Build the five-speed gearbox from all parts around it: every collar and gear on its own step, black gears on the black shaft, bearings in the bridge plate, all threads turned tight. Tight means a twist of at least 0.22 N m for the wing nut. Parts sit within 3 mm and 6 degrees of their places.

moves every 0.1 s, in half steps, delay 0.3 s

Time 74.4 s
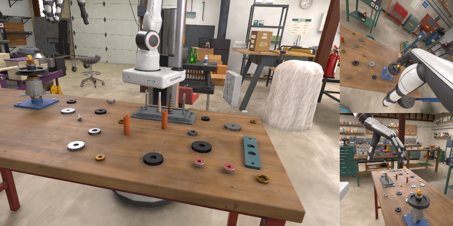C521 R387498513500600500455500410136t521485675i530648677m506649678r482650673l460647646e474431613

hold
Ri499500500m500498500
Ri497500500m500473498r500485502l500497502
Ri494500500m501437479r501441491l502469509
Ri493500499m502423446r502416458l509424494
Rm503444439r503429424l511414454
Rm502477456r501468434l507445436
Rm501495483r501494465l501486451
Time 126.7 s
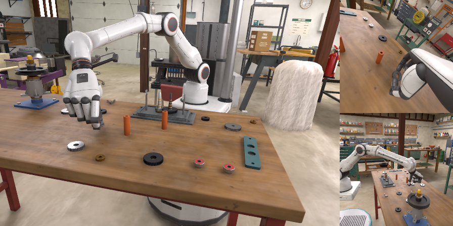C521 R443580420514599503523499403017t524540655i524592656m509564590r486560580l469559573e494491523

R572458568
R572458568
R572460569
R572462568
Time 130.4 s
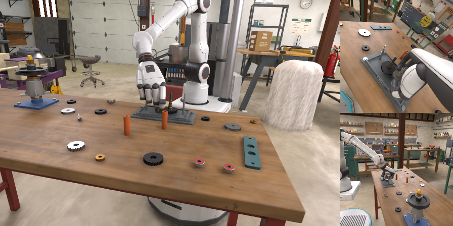C521 R489580463514599503523500403023t524536654i524597656m509564589r486560580l469559573e530468559

Rm500500509r500499504l501497507
Rr500500503l501497505
Rm500500503r500500503l501498504
R501496502l501500503
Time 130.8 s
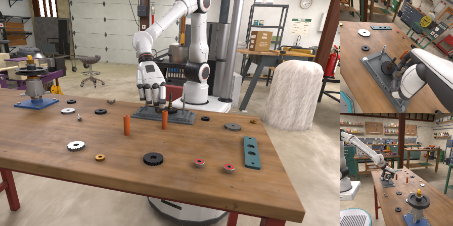C521 R489580463513599504523500403023t524535654i524597656m509562603r486557588l469556580e530468559

R501484502m500500501r500500503
R501468502r500500503
R500442500
R500424500t500498500i499503500
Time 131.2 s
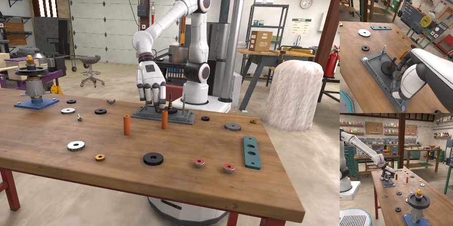C521 R489578463514599503523500403023t523535654i524597656m509562605r486557592l470556584e530468559

R500426494t498493507i497508507
R500442481t497494506i498508507
R499462450500502500500t497496505
R498484421500504500500t498499502
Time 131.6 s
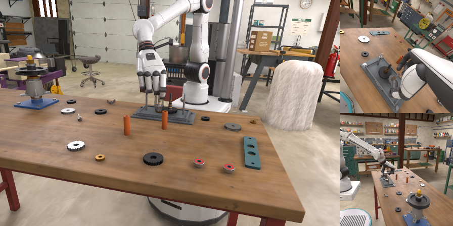C521 R489565463513599503523500403027t523533656i523600658m509562605r486557594l470556584e534467563

R500498401
R500506395499502498500t499499501
R500508393497504499500t502499501
R500512395
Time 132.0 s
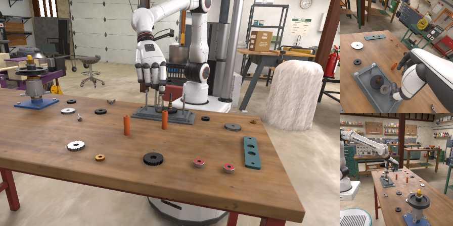C521 R489560447513599504521501402033t520529662i522606663m509562605r486557594l470556584e529468556

R501514397496504501500
R500514395496504501500
R499516398496504501500
R500518395
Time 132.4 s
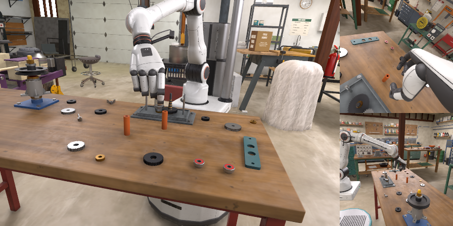C521 R489562424514599505520502402034t522528663i522606663m509562605r486557594l470556584e520473539

R501524397496504501500
R500526399t501503495i501497495
R499532404494504500500t500503498i500497499r500501500
R498540415494504500500t500508498i501493499m500500497r500501497l500500498
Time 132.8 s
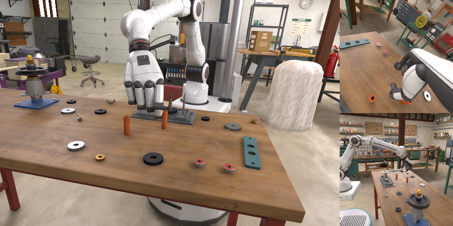C521 R489566402514599505518502402034t522528663i522606663m509562605r486557594l470556584e514482522

R500540441496504501500t499501501i500498500m499500500r500501500l500499500
R500536468t500505499i501494497m500500498r500500498l500500498
R499518490t501509497i502491495m500500496r500500496l501501496
Rt501497497i500503499m500500502r500500501l500500501
